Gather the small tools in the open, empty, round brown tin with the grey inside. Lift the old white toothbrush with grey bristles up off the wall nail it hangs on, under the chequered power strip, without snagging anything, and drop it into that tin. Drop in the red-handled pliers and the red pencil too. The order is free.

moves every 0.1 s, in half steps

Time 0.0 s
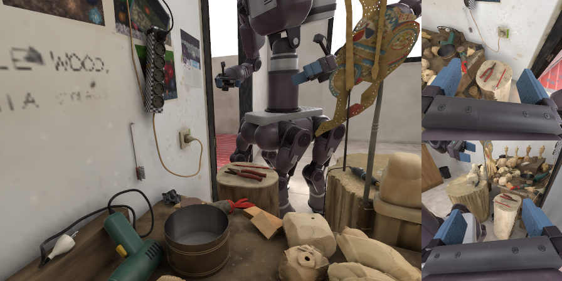C515 R527504554524507403403490476094e577474655 L578500451405529489498528596094e685427449

hold
R500486500
R500464500
R500448500
R500440500
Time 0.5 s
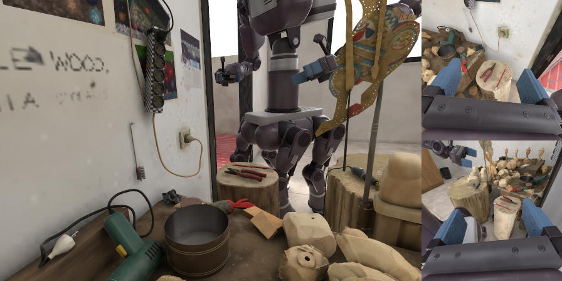C515 R527497554524507403404490476094e576473657 L578500451405529489498528596094e684427449

R500438500
R500442500
R500460500
R500484500
hold
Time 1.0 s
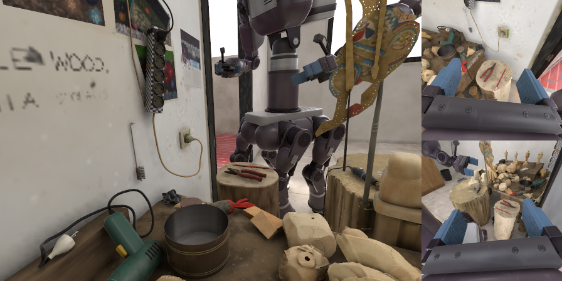C515 R528485554524507403403490476094e575470661 L578500451405529489498528596094e685427449

hold
L500502500
R500510500e496504502 L502510501e494504494
R502526501501500498500e490512508 L503524502501500498500e487508487
R502542501502500497500e488520511 L502540501502500497500e480516480
R500550500e488524507 L500550500e474524478
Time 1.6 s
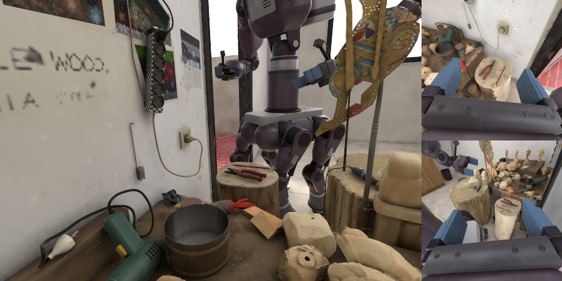C515 R528490554524507403403492476094e574473662 L579506452406531489498527596094e682429447

R502550501e491524503 L502550501e473526480
R503548502500500500500e492524502 L503546502498500499500e473524482
R502544501501500498500e491524503 L500542500e475522484
R498542499e491524503 L498542499501500498500e473524482
R500538500e492524502 L500540500e475522484
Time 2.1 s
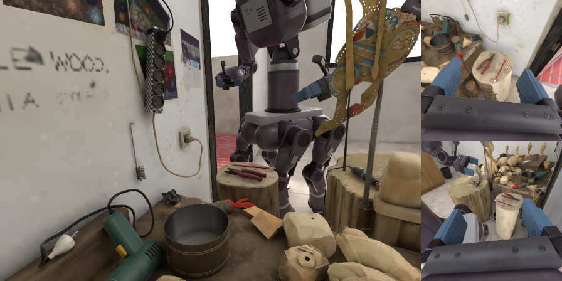C515 R528504554524508403403493476094e571479663 L579519452406532489498527596094e674436442

R500538500e493524500 L500538500e472524484
R500540500e491524499 L498540499499500502500e470526483
R498540499499500502500e490524501 L498540499e470528483
R498536499498500503500e490524501 L497536501499500502500e470526483
R497526498e489520502 L494524498499500504500e472520481
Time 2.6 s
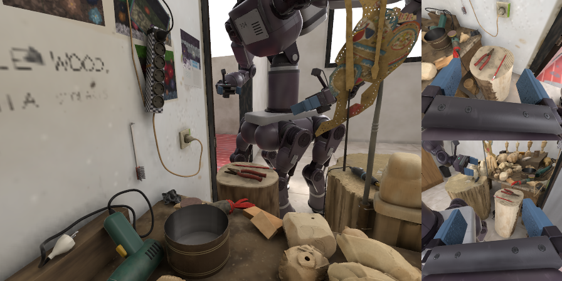C515 R528514554524507403403492476094e569486664 L579530452406532489498527596094e667443437

R497510498498500503500e491512503 L493512496499500504500e481514485
R496500499 L497502498498500503500e491506492
Le500502500
L502502501
hold
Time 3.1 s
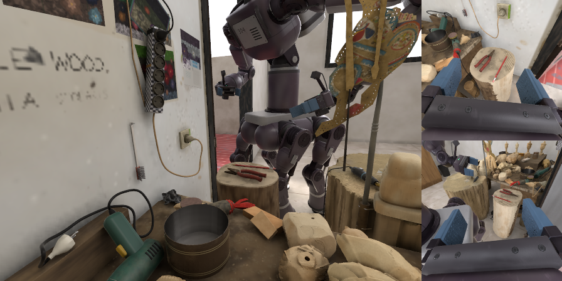C515 R527515554524507403404490476094e567487664 L578531451405529489497528596094e664444435

hold
L500502500
L497504498
L491508496498502499500
L484514495495504497500e503512507
L479518491494504494500e503522517
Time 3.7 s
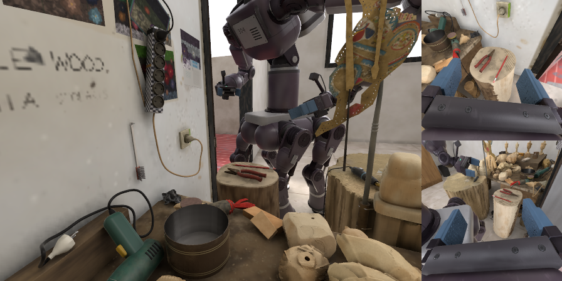C515 R527515554524507403403490476094e567487664 L576533450405530490499530595094e664446436

L473522487493504493500e500528514
L468526484490504493500e500532514
L464528479488506492500e498538518
L459530475488506490500e497542519
L454534472487506487500e496546521
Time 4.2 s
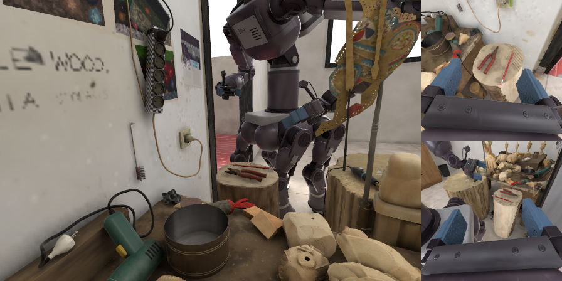C515 R527515554524507403403490476094e567487664 L566540446407536491506539592094e664456440

L451534468487506487500e491556528
L452534464488504485500
L451534461488504482500
L452534457489504481500
L453534455490502482500
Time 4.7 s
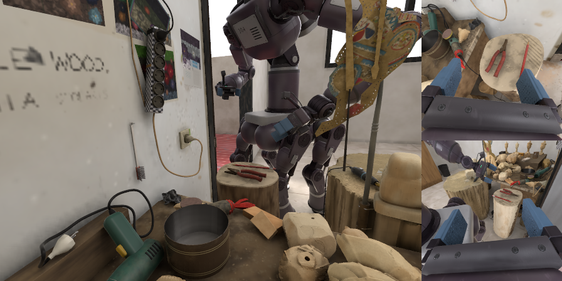C515 R527516554524507403403490476094e568487664 L552549435413548491517548586094e660471447

L455532456492502480500
L459530457493502478500
L465528458497500479500
L469528463500500478500e459566537
L471526467503502478500e454568541
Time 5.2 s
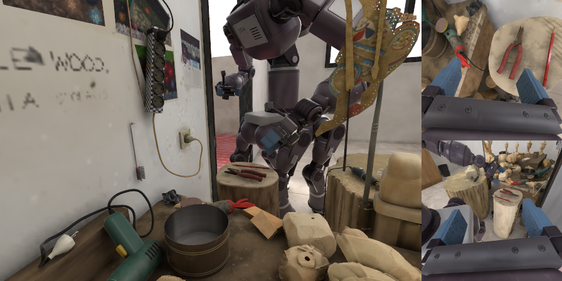C515 R527516554524507403403490476094e568487664 L541557424423563489527548584094e651490456

R500500500 L477526473504502479500e451564542
L480524480508502481500e449558538
L484524487510502481500e447554537
L487522494515504481500e445550536
L489520502515504484500e444544535
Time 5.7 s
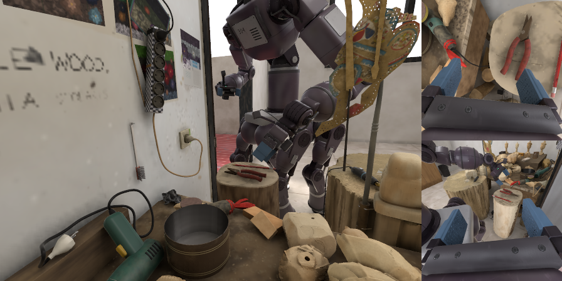C515 R527516554524507403403490476094e567487664 L536563419436577497538535586094e637505466

L492518509517504485500e446540534
L493516514518506488500e448536533
L493516517519506489500e450530529
L493512522518506490500e452526526
L495510523517508492500e457522525
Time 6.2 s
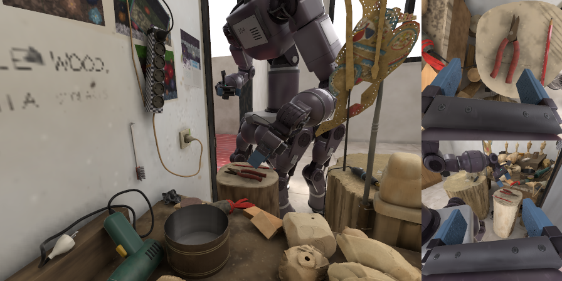C515 R527515554524507403403490476094e567487664 L534567422444582512544517588094e623514475

L495508523516508494500e462518521
L494504520515506495500e466514519
L497504519512504496500e472510517
L496504517509504497500e478508512
L498504513508504498500e485506509
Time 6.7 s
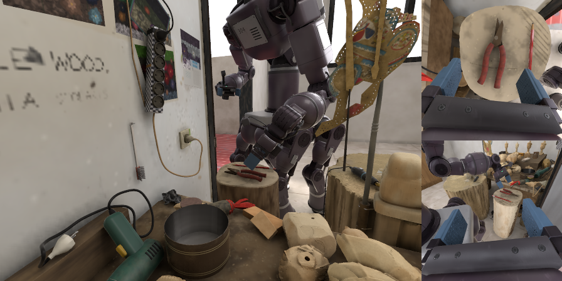C515 R527516554524507403403490476094e567487664 L533569428450582527550502586094e614518480

L499502509e490504505
hold
hold
hold
L487508508500502500476
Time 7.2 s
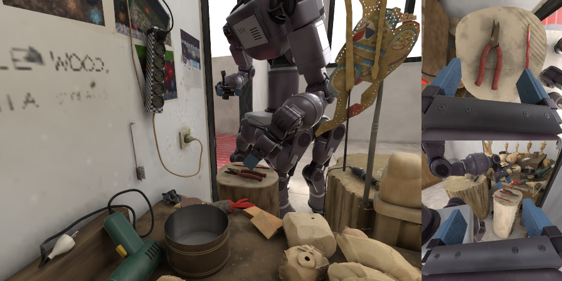C515 R527516554524507403403490476094e567487664 L533569430450582529551500586094e613518481

L475518517
L465528520500502500500
L468534520500504500500
L480538513
L491538506
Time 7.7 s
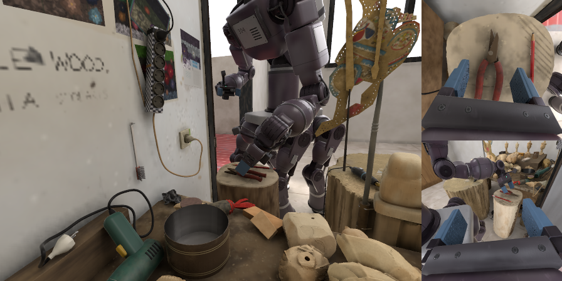C515 R527516554524507403403490476094e567487664 L526577434451582531554500584070e607520481

L496530502
L500520500
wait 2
L500500500
hold
L500500500500500500460
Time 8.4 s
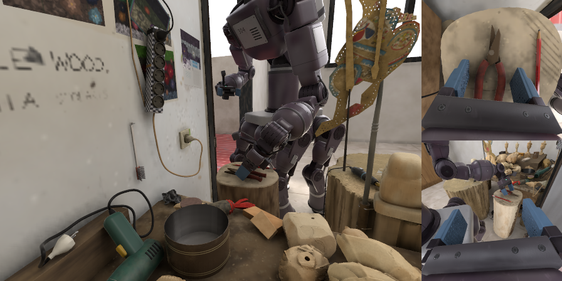C515 R527516554524507403403490476094e567487664 L525581434451582531554500584070e606520481

L500500500500500500460
L500500500500500500460
hold
L500500500500500500460
L500500500500500500460
L500500500500500500490
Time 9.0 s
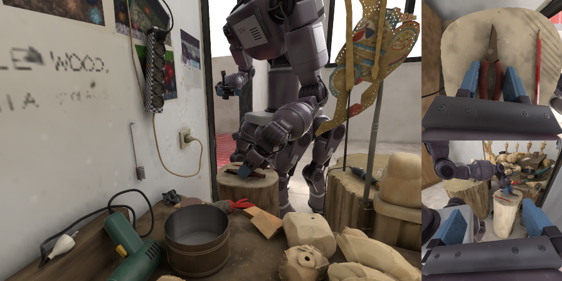C515 R527516554524507403403490476094e567487664 L525581434451582531554500584040e606520481

L500500500500500500490
L498496499500500500490
L498478496
L497452491
L495428482498500499500
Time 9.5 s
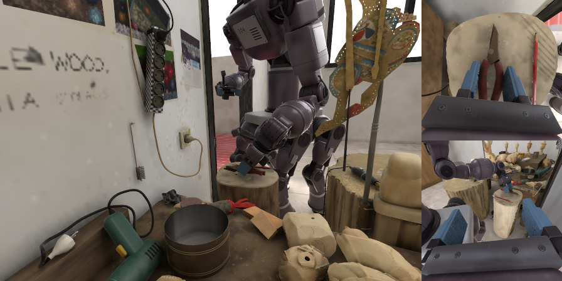C515 R527516554524507403403490476094e567487664 L525576433451582531553500584040e607520481

L488412471497500498500
L483410453493502496500
L478418438487502494500
L474436423481502492500
L470452411477504492500
